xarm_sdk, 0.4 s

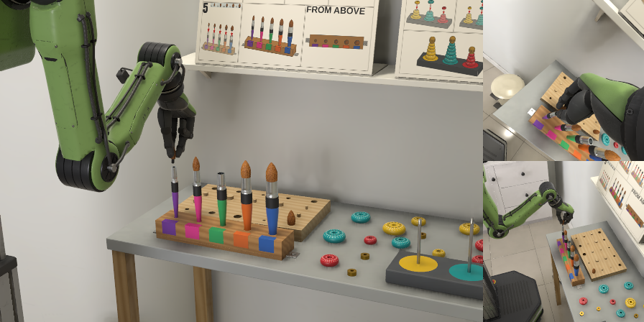R 439 -136 193, -18 -2 -98, 98 10 -18, 1, tips 15 39 124, 24 54 125, 6 56 125, -10 43 56. Base. Camera -969 -985 707, 85 42 -31, 43 -90 -3
arm.set_servo_cartesian([439.2, -135.9, 193.4, -169.6, -0.1, 96.0])
arm.set_gripper_position(6)
arm.move_thumb(15.5, 39.3, 123.6)
arm.move_index(24.2, 54.1, 125.4)
arm.move_middle(6.2, 56.0, 125.3)
arm.move_ring(-10.1, 42.7, 55.9)
base.move(0.0, 0.0, 0.0)

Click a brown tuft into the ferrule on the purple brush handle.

arm.set_servo_cartesian([435.9, -137.1, 193.1, -176.2, 0.3, 94.7])
arm.set_gripper_position(0)
arm.move_thumb(17.2, 53.8, 117.8)
arm.move_index(22.1, 46.3, 122.5)
arm.move_middle(5.7, 47.4, 121.4)
arm.move_ring(-10.0, 41.9, 56.3)
